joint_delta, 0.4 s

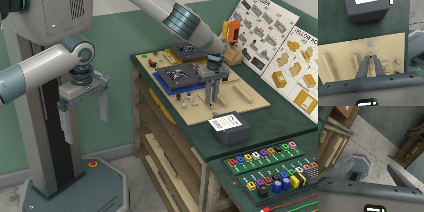R joints 67 49 -68 129 -100 102 -104, 467 -233 299, 0 0 -100, 0 -100 0, 128. L joints 80 -10 127 101 -70 -56 51, 472 461 51, 0 0 -100, -47 -88 0, 21. Torso joints 838. Base. Camera 1230 -819 1027, -52 63 -57, 77 64 1

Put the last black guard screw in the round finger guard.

L490506506486505508501500 B500500500
